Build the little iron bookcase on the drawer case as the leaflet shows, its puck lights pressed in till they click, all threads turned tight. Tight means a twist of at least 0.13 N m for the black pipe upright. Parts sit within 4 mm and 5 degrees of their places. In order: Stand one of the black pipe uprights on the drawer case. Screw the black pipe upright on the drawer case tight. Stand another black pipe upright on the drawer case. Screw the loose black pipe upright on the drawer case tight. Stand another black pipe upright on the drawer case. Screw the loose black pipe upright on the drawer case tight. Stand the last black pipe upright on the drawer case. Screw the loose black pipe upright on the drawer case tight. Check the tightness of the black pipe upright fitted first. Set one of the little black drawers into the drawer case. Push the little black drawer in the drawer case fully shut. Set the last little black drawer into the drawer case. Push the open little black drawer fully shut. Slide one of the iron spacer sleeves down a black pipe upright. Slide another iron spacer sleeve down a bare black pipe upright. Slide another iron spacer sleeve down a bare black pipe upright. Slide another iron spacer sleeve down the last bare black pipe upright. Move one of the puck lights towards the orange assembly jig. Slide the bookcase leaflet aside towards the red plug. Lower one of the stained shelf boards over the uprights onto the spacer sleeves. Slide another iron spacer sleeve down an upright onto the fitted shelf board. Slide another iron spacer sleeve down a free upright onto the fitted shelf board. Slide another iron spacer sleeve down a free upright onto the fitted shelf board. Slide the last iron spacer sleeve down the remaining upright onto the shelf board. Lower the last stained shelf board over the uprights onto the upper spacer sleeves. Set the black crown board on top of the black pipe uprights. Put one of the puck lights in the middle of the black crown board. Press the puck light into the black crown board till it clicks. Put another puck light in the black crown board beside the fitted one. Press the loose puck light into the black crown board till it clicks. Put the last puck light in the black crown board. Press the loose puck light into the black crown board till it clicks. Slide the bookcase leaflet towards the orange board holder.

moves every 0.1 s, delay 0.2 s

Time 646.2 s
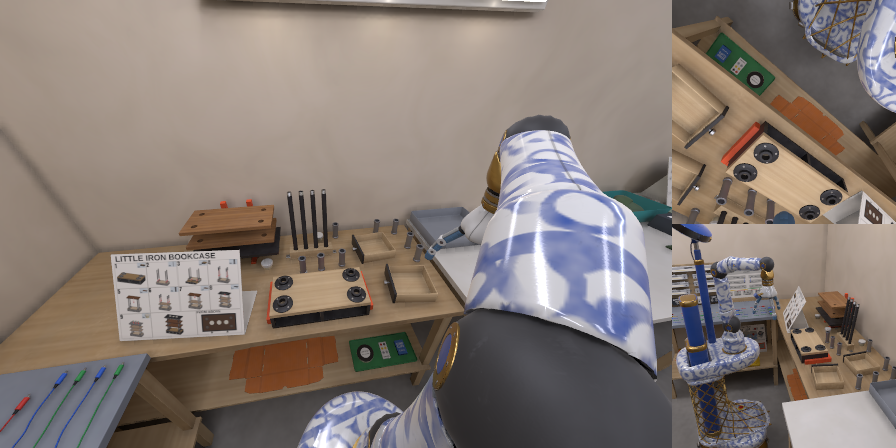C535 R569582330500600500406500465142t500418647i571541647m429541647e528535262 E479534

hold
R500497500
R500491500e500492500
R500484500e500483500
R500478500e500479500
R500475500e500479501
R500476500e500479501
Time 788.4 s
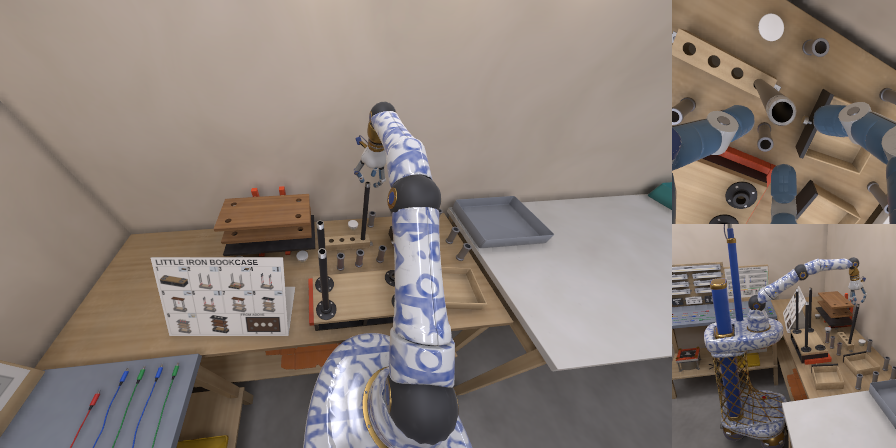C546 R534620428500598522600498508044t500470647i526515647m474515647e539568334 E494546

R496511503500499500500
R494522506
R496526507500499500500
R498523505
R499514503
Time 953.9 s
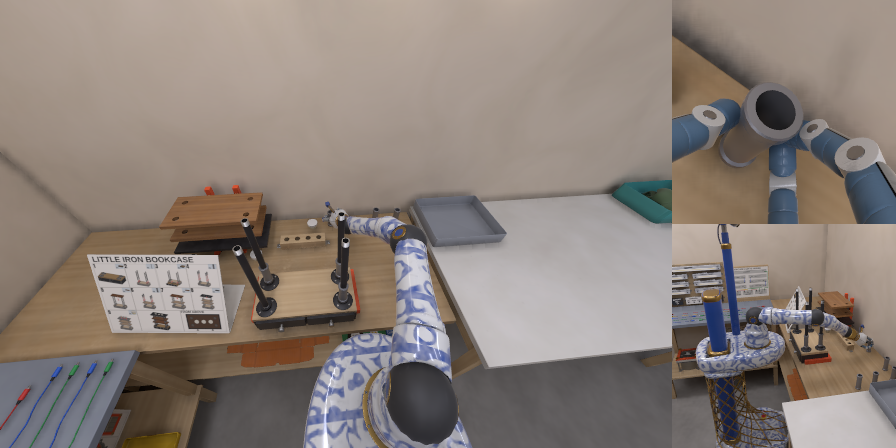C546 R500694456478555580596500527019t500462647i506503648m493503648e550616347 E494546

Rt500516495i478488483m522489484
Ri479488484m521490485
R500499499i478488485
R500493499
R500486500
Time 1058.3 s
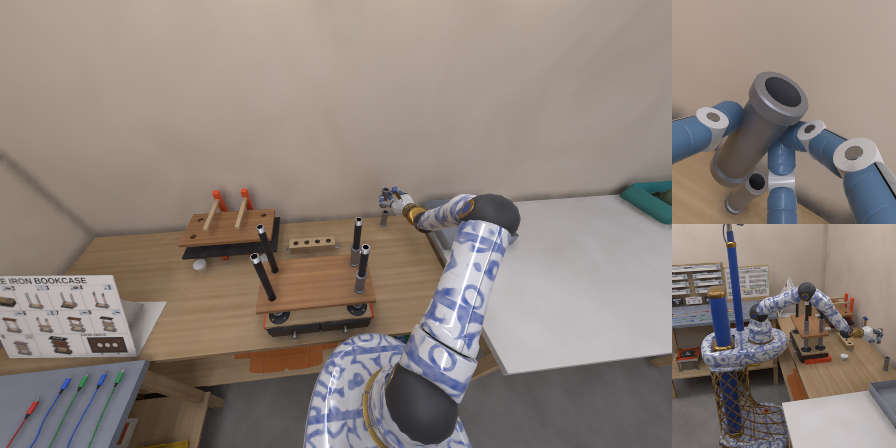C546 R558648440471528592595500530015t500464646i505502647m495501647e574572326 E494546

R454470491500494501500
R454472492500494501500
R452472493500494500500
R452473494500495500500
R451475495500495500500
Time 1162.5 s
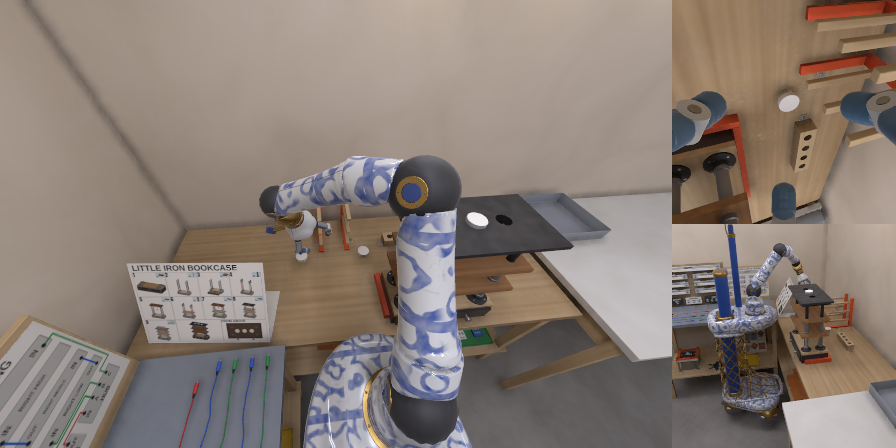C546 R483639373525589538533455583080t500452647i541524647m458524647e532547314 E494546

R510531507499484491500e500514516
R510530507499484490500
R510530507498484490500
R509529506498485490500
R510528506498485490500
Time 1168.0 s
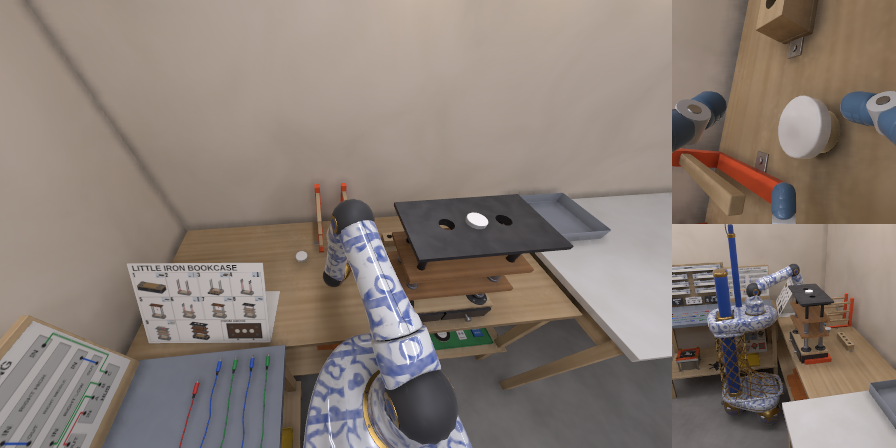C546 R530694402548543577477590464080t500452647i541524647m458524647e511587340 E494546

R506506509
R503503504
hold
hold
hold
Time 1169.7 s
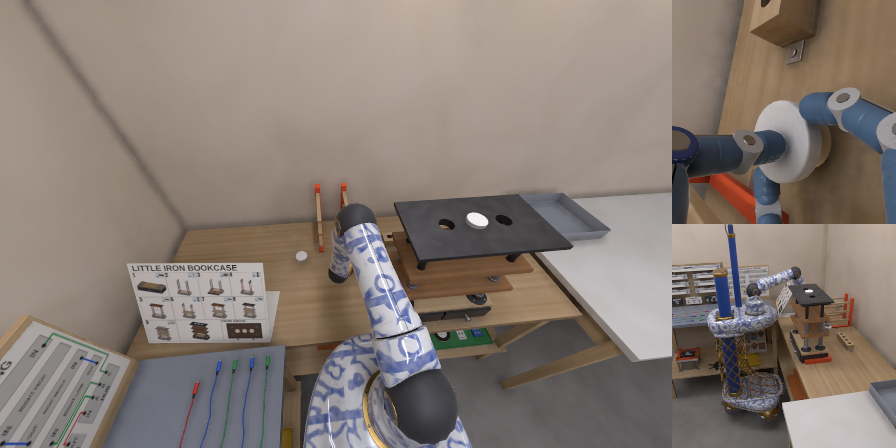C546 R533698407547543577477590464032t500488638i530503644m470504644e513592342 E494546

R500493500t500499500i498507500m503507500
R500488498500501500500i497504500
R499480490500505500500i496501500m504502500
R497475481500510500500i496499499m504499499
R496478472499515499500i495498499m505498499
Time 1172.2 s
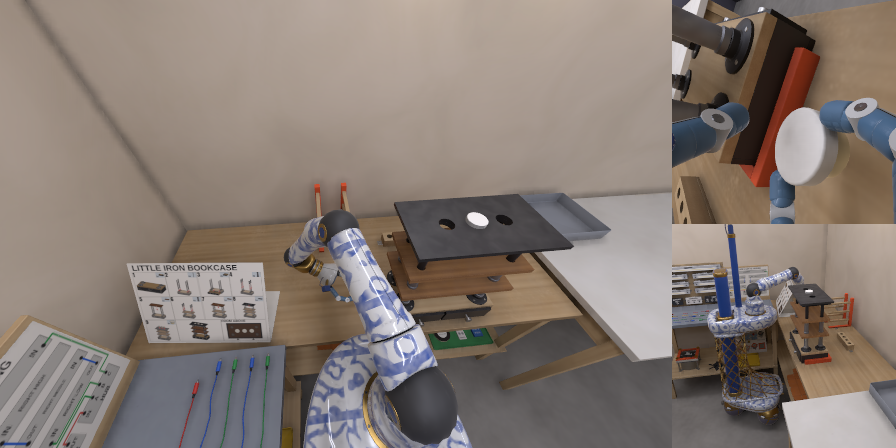C546 R519688351586543472460590514052t500467647i530516647m469516647e503596339 E494546

R500515499m511499497
R500511500i490499498
R500507500
Rm511499497
Ri489499498m511500497
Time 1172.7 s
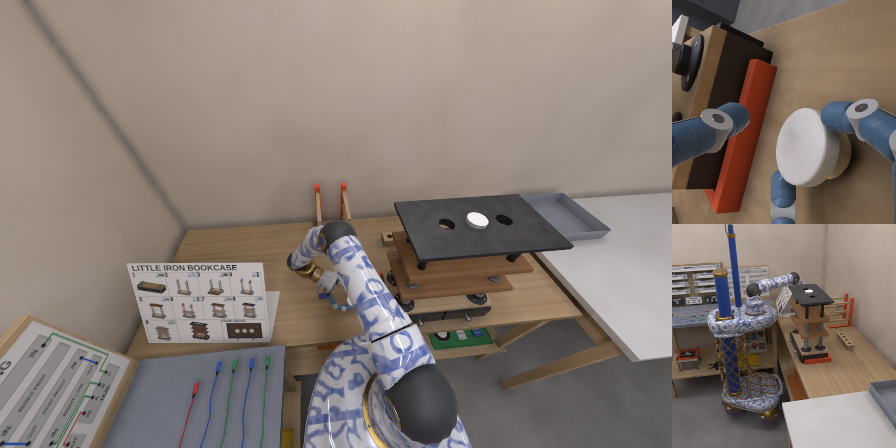C546 R517698348583543464461590518053t500467647i530517647m470517647e503605341 E494546

Rm512500498
Ri488500498
Rt500497500i491502498m509502498
Rt500491500i496506498m503506498
R500501501t500486500i503510499m497510499
Ri505511499m495511499
R500500501i506509500m493509500
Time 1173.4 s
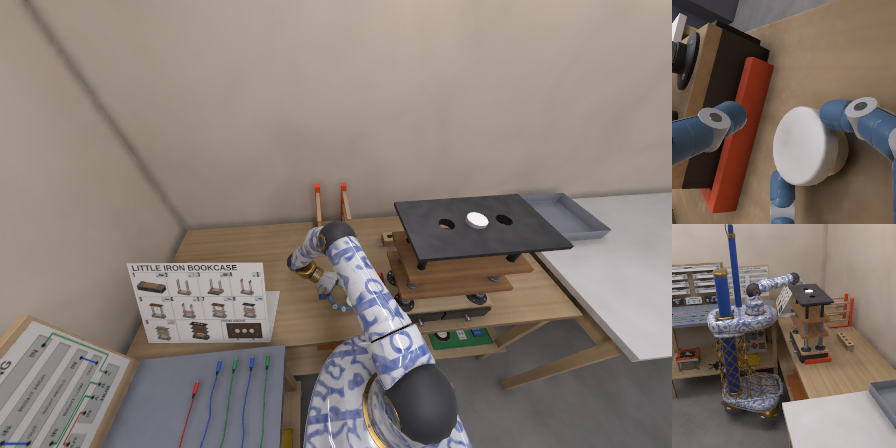C546 R517699348583543465460590518055t500463647i531517646m470516646e502606341 E494546

Ri507502500m492502500
R500499500501501500500i506498501m493498501
Ri505497501
hold
R500500500i501499500
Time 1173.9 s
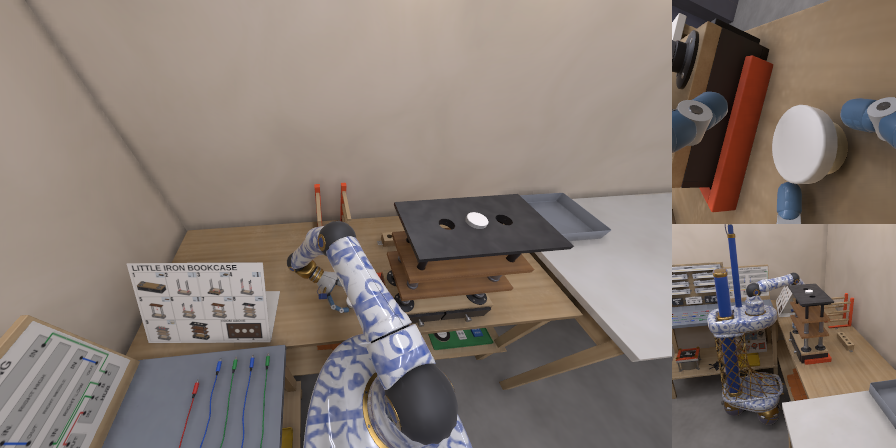C546 R517699349583544464460590518078t500452647i539526646m461526646e502606341 E494546

Rm500499500
R497495501
R494489503
R490482504
R488476504500499502500
R490476501502499508500
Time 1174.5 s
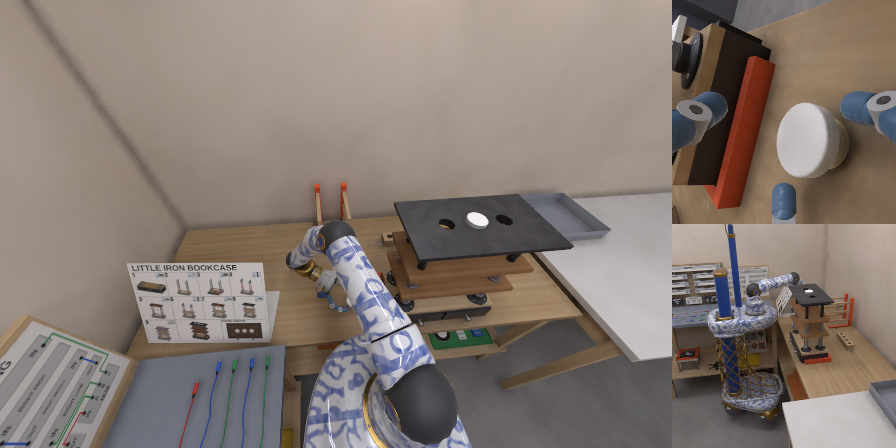C546 R516697349582544464460590519080t500452647i541524647m458524646e502605341 E494546

R495479497504499513500
R499484495505500515500
R501489493505500516500
R502492494505499517500e528463493
R502492495506499517500e530465492
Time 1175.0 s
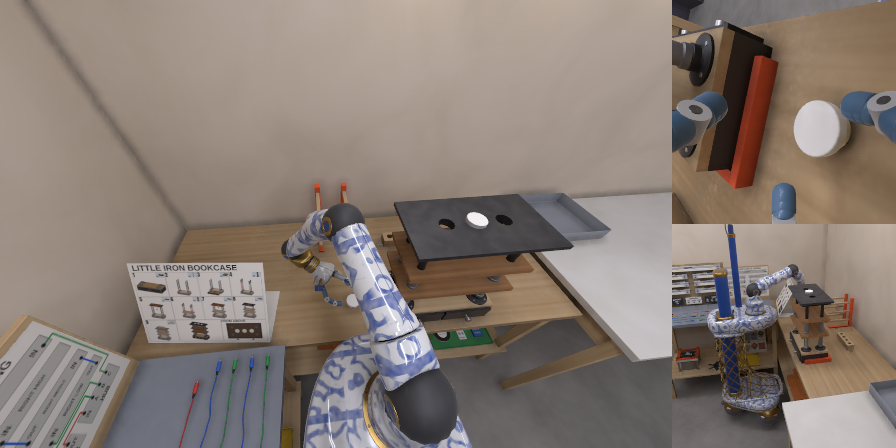C546 R512686349574559469446581523080t500452647i541524647m458524646e507587338 E494546

R502493497506499517500e528468490
R501495499505499517500
R501496501505499517500
R502497502506499517500
R503499502506499516500
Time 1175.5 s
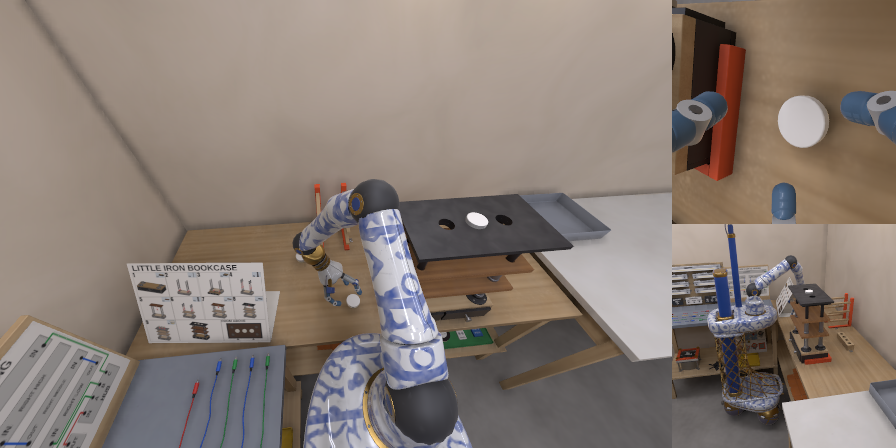C546 R512684347553582478423557528080t500452647i542524647m458524646e521569333 E494546

R504501501506499516500
R506503500506499517500
R507504499506499517500
R509506498506499517500
R509507498506498516500
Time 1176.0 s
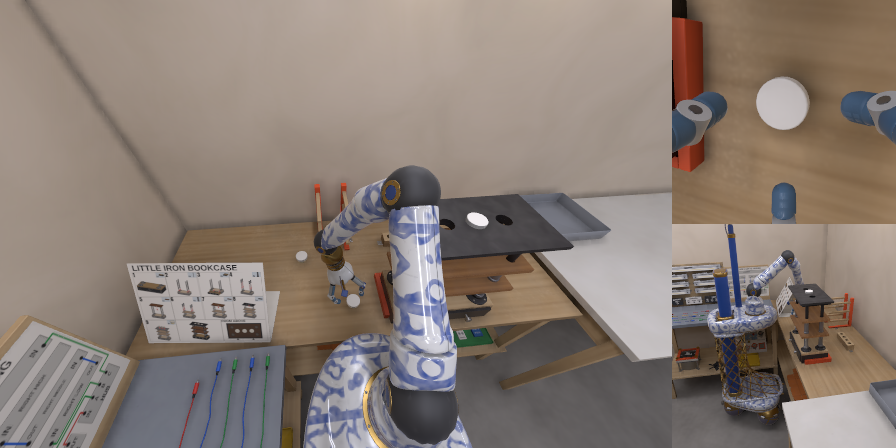C546 R513684348526596490409528531080t500452647i542524647m458524646e535558326 E494546

R508505498505499512500
R505503498503500508500
R503502499502500505500
hold
R500500499500500500500
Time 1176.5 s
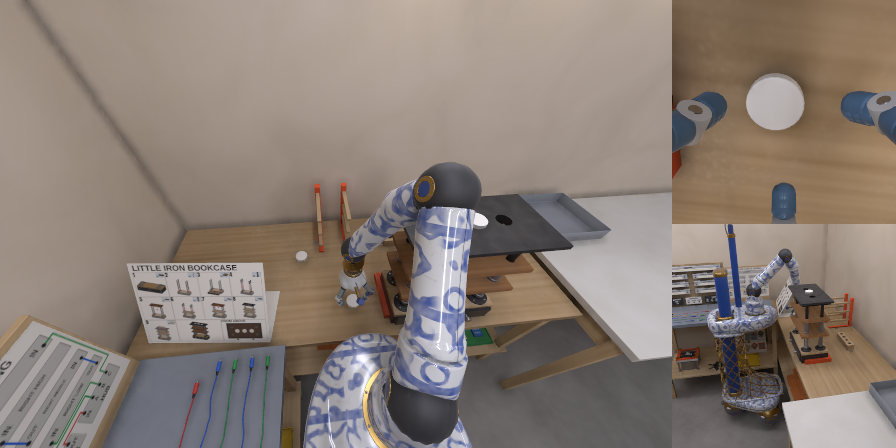C546 R516687348502600500405502530080t500452647i542524647m458524646e546554321 E494546

hold
R501500500t500503500i498499500m502499500
R502503500t500505500i496498500m504498500
R503507500t500505500m504498500
R504514499i496498500m504498500
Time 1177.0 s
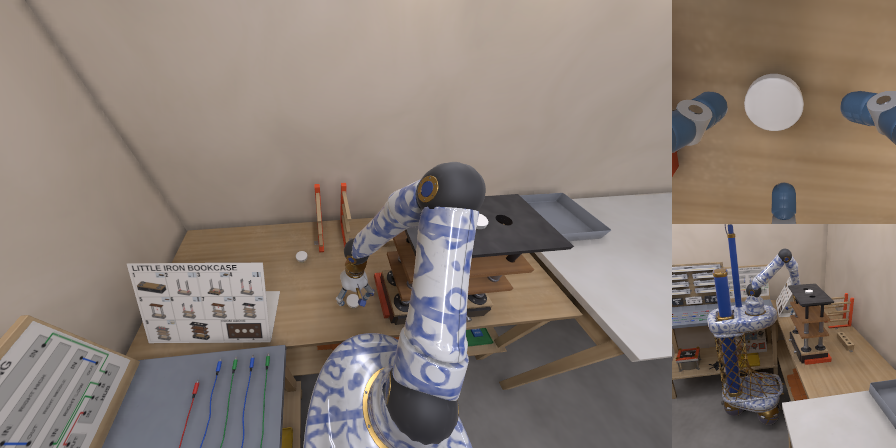C546 R517688348500600500405500530079t500453647i541524647m459524646e547554321 E494546

R505519498499499500500t500514497i483490496m517490496
R503521499t500503500i496498500m504498500
R502520500t500498501i502501501m498501501
R501515500
R500509500
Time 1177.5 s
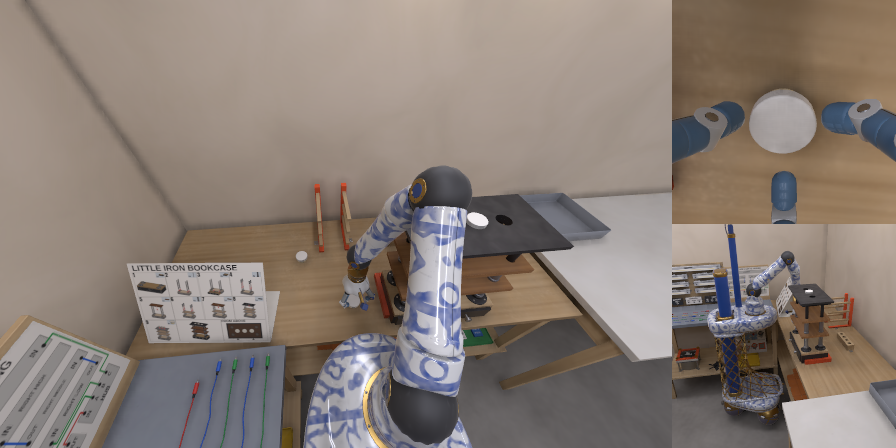C546 R518696347500600499404500529052t500465645i529517645m471517645e545559326 E494546

R500504499t500499500i502501500m498501500
R500501500
hold
hold
Rt500503500i497498500m503498500
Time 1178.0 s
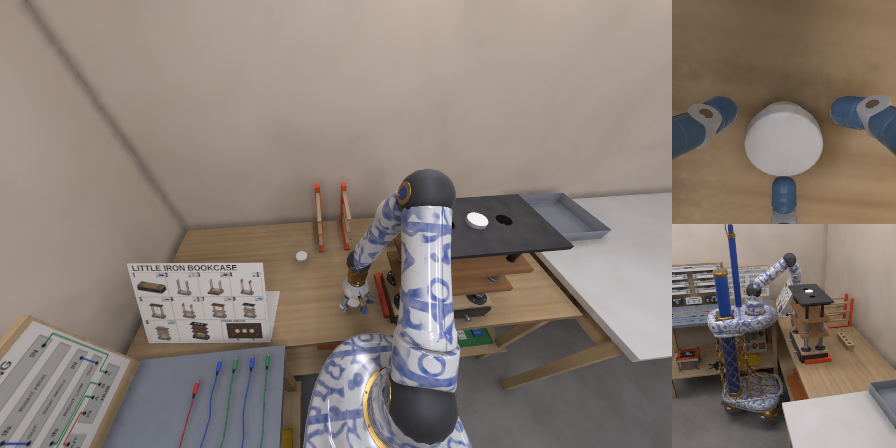C546 R519701347500600500404500529067t500458647i536521647m464521647e542562329 E494546

Rt500509500i492495500m508496500
R500500500500501500500t500513500i489494500m511494500
Rt500513500i489494500m511494500
Rt500505500
Rt500509496i488493495m512493495
Rt500522489i472484484m527484484
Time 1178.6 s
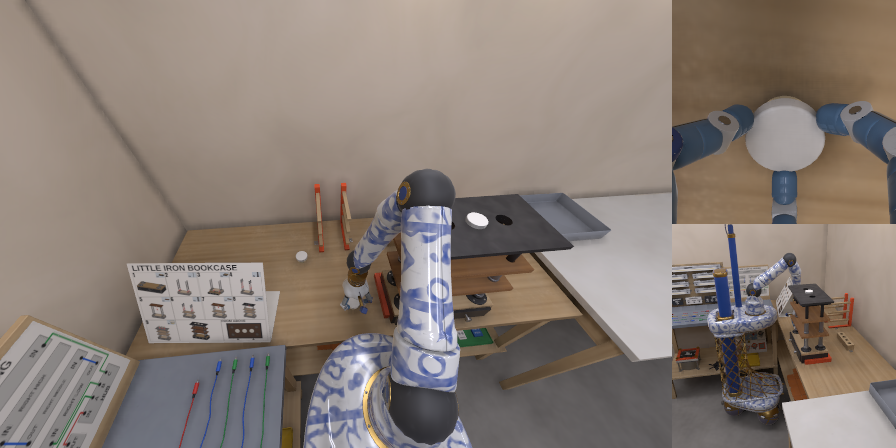C546 R519701347500600500405500530046t500470648i527516648m473516647e541562329 E494546

Rt500534481i460477470m539477471
Rm539477471
R500498500
R500493500i461478472
R500486500
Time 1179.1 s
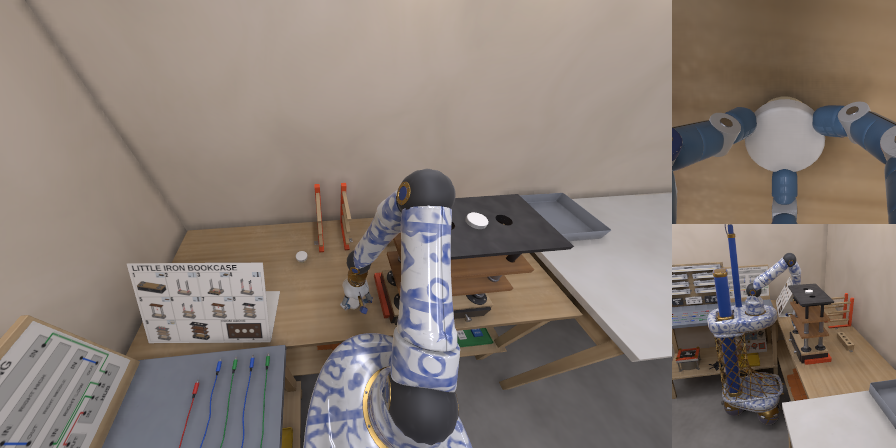C546 R519701347500600500405500530042t500472646i525514646m474515646e541562329 E494546

R500474502500499500500
R500464505500498500500
R501457511500496500500
R501453517500494500500e525483475
R501451520500493500500
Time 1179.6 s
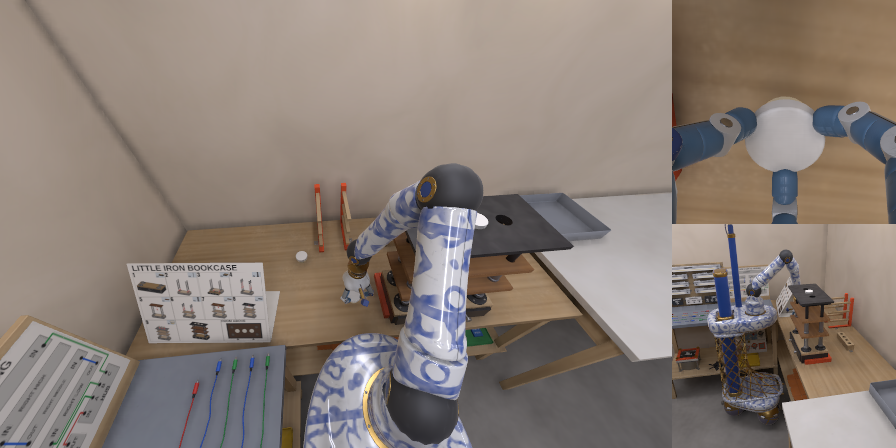C546 R519687349500600500404500528042t500472646i525514646m474516646e547556323 E494546

R501450521499493500500
R500450521499493500500
R501451521500492500500
R501450521500492500500
R501450521499493500500
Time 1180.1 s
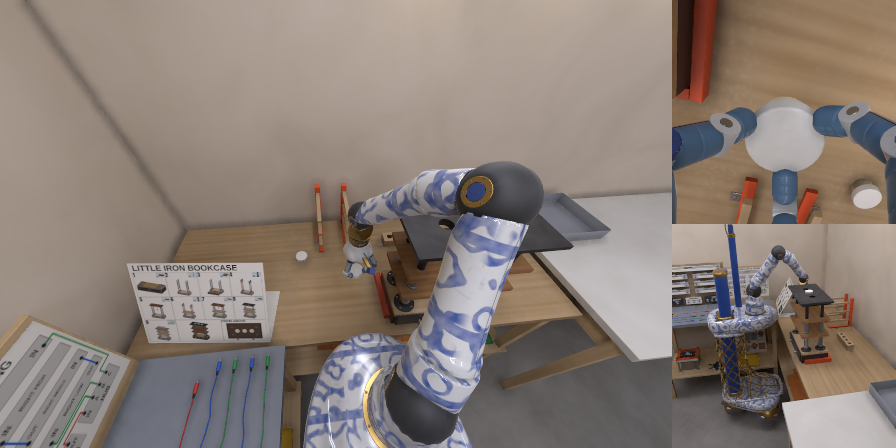C546 R519661359501600500401501516042t500472646i525514646m474516646e556547310 E494546

R500450521499493501500
R501450521500493501500
R502450521500493500500e502500499
R502450520500492500500e502502503
R506450518500492500500e500502502
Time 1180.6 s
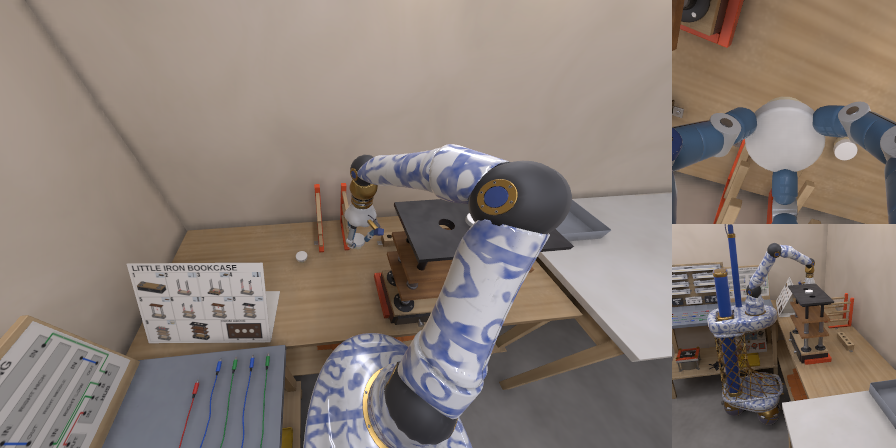C546 R520633370500600500400500503042t500472646i525514646m474516646e556543303 E494546

R510450514500491500500e500501501
R515451509500490499500
R520452505500490499500
R526453500500489500500t500531483i460479472m538476472
R531456495499488500500
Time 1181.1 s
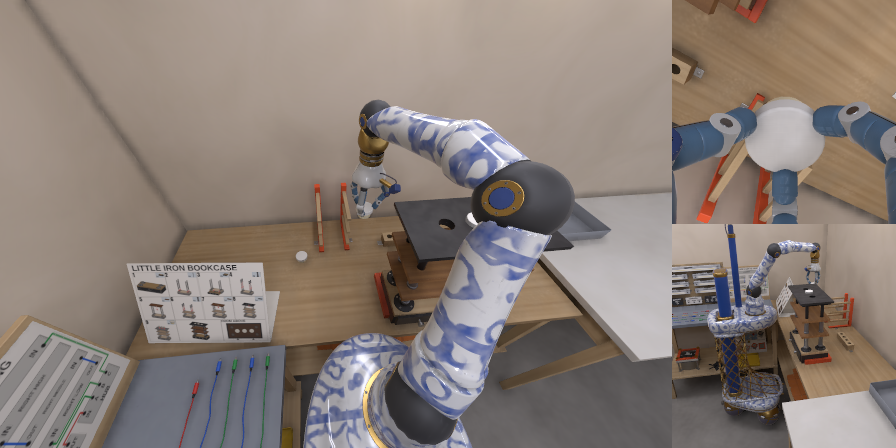C546 R525606377500600500401500486042t500472646i525514646m474516646e557543303 E494546

R536461490499487500500
R539467486500487500500
R541475482500486499500
R542483479500484499500e512495478
R541494477499483499500
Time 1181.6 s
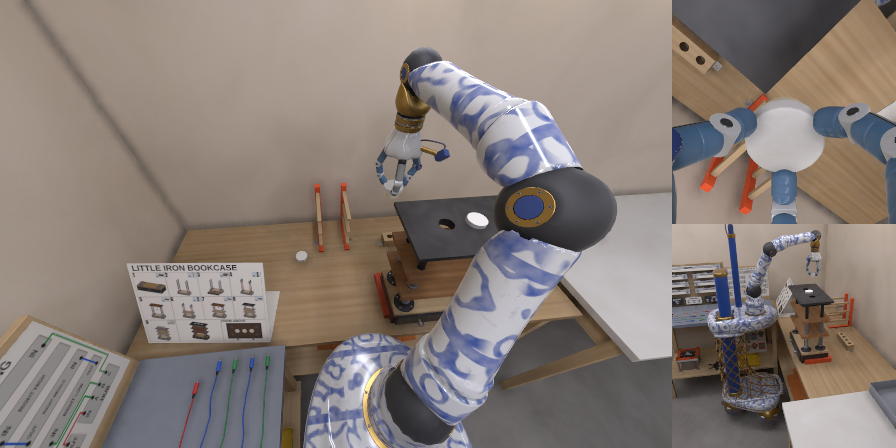C546 R543585372500600500407500463042t500472645i525515646m474515646e560541296 E494546

R540503475499484500500
R536511475499485500500
R532516477500486500500
R524515482500489499500
R515510488499492499500
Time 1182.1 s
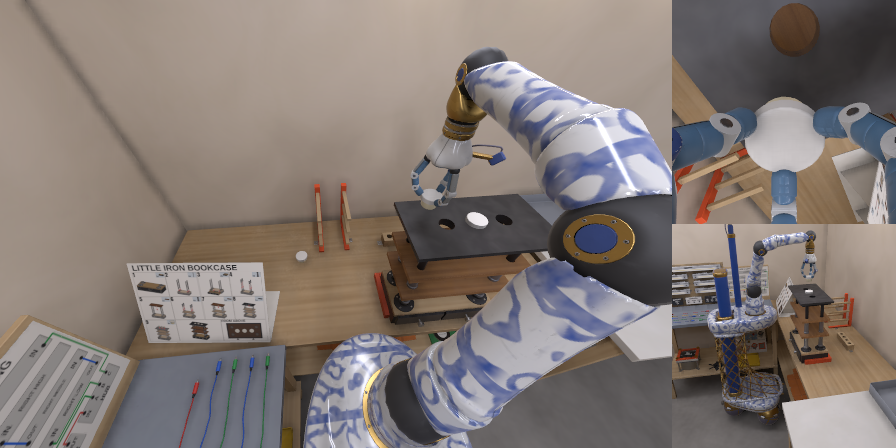C546 R564586360500600500422500437042t500472645i525515646m474515646e565538281 E494546

R507505494
hold
hold
hold
R508503497
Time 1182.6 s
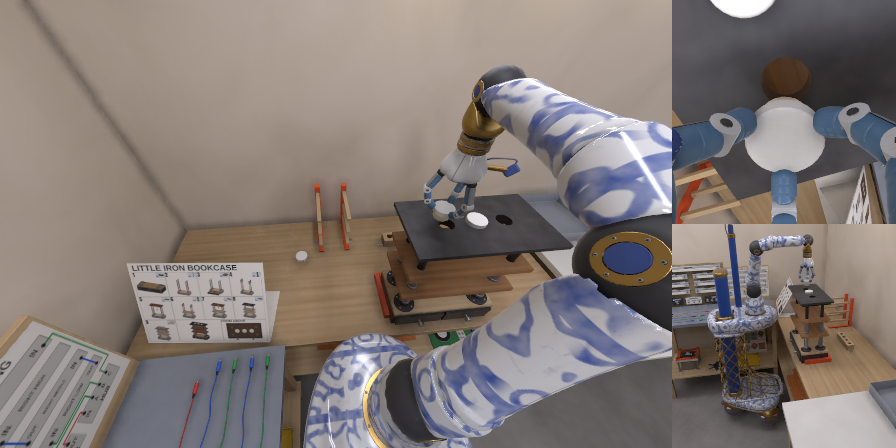C546 R570590355501600500429500430042t500472645i525515646m474515646e566537275 E494546

R515506495
R515508495
R510508497i461478472m539477471
R504506498
R501505499
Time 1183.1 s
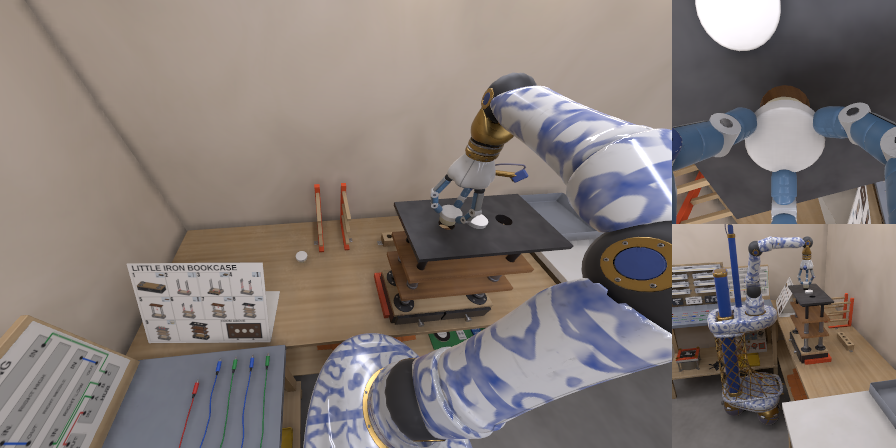C546 R575593354500600499429500430042t500472645i525515646m474515646e567537273 E494546

R500505500
R500505500
R500505500
R500505500
hold
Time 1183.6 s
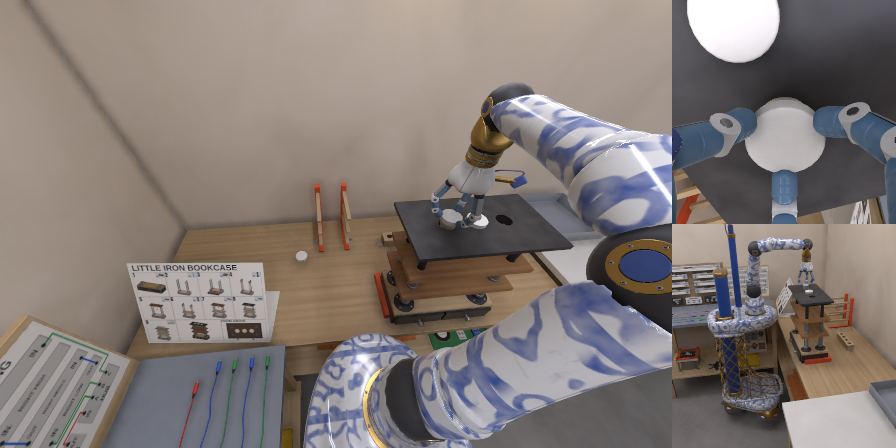C546 R575596353501600499429500430042t500472645i525515646m474515646e568538273 E494546

hold
hold
R501504500t500516493i478488489m522486489
R501507500t500501500i499500500m501500500
R501507500t500499500i501500500m499500500
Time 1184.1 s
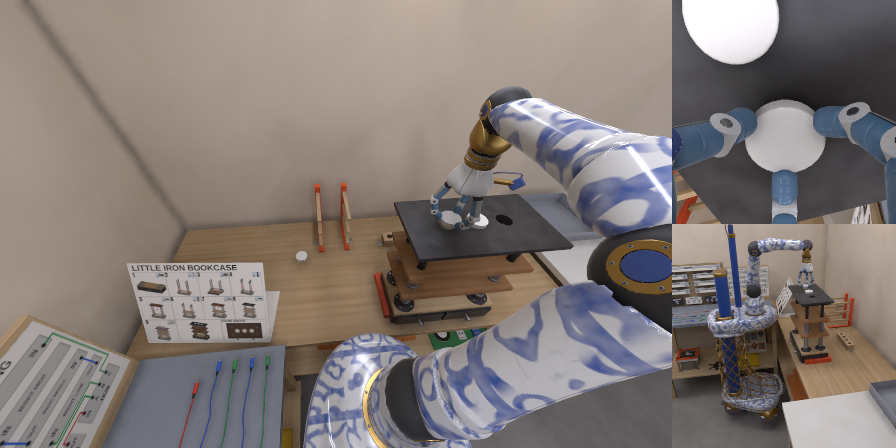C546 R575597353501600499429500430042t500472645i525515646m474515646e568538273 E494546

R500506500t500499500i501500500m500501500
Rt500498500i501500500m499500500
Rt500498500i502501500m499500500
Rt500493500i506504500m496502500
Ri506503500m495503500
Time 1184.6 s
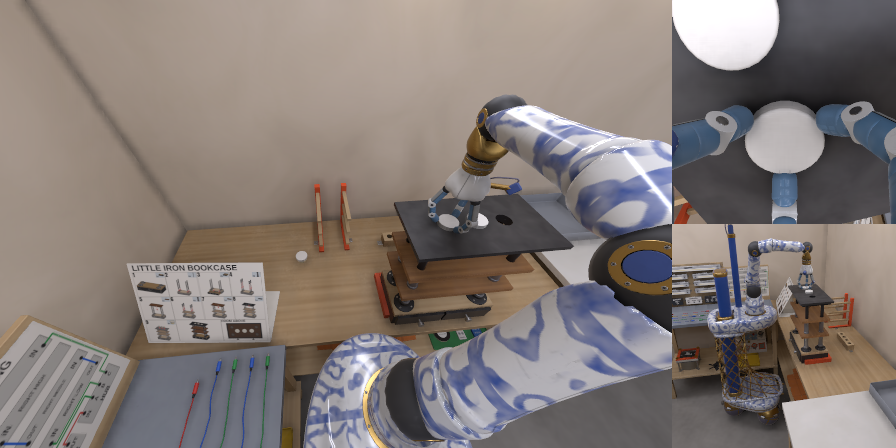C546 R575600353501600499429500430048t500469646i527516647m471517647e569538273 E494546

Ri504502500m497502500
R500499500t500498501m499500500
R500496500
R500492500
R500490500
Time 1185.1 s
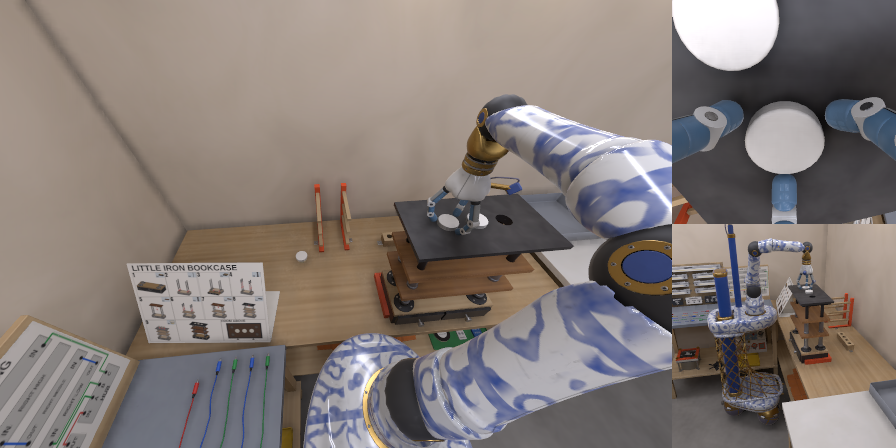C546 R575600353501600499429500430060t500462646i533519647m467519647e569538272 E494546

R500490500
R500494500
hold
hold
Rt500506500i495497500m505497500
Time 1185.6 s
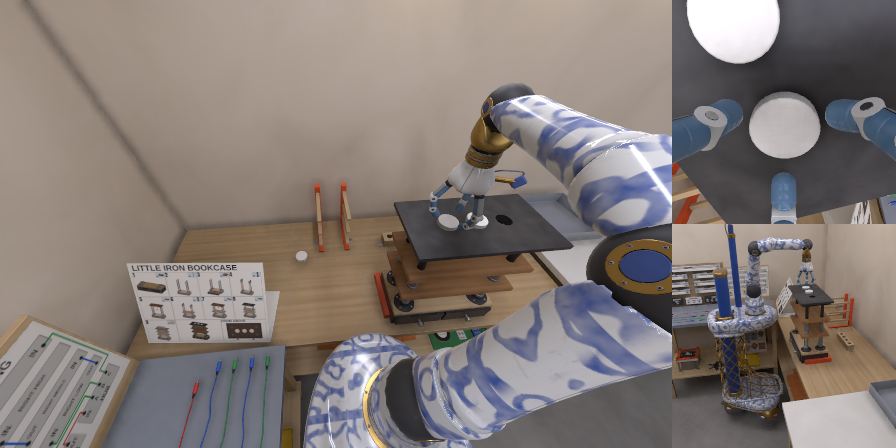C546 R575596353501600499429500430060t500462647i533519647m467519647e568538273 E494546

Rt500512500i490494500m510494500
Rt500513500i490494500m511494500
Rt500513500i490494500m511494500
Rt500506500i495497500m505497500
Rt500505500i495497500m505497500
Rt500503499i497498499m504498499
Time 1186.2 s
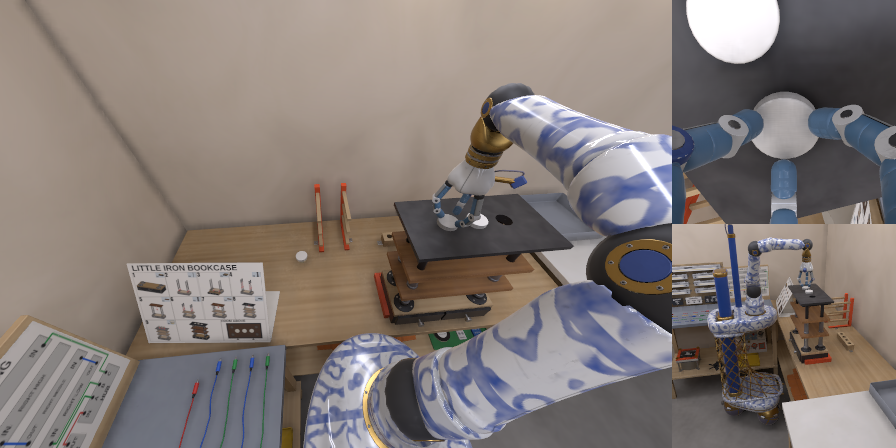C546 R575596353501600499429500430031t500478647i521512647m479512647e568538273 E494546

Rt500510496i488493495m512493495
R500501500t500502499i498499499m502499499
R500503500t500498501i501500501m499501501
R500506500
R500508500
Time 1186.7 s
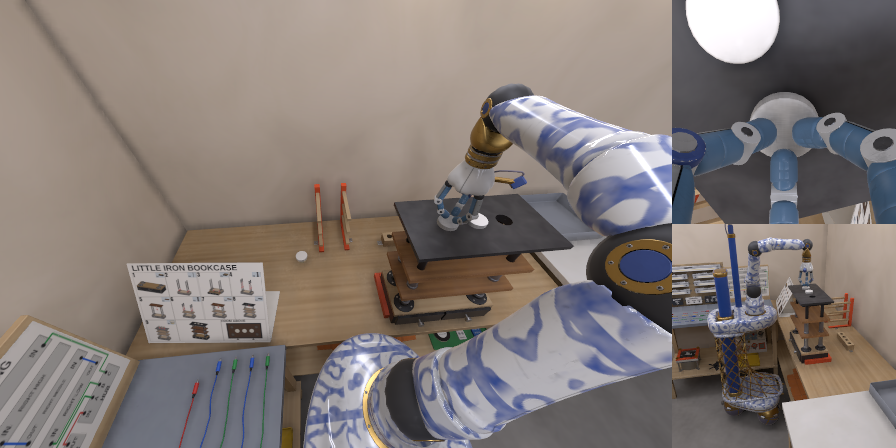C546 R575596353501600499429500430015t500485645i514508644m487508645e568538273 E494546

R500508500
R500510500
R501511500t500499501
Rm499500501
R501511500t500501500i498499500m502499500
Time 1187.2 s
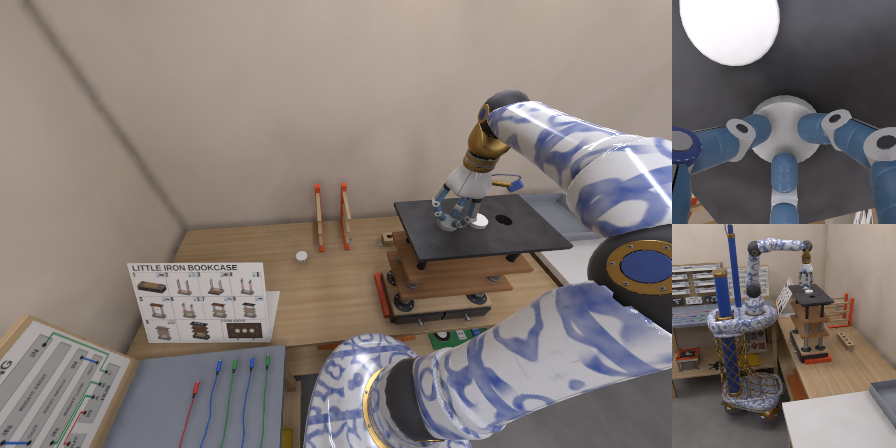C546 R575598354501600500429501430021t500482646i516509646m484509646e568538273 E494546

R501511500499500501500t500505498i493496497m506496497
Rt500508497i489494495m511493495
Rt500510496i488493494m512493494
Rt500509497i490494495m510494495
R497510496t500494504i509505505m491505505
R498510497t500490506
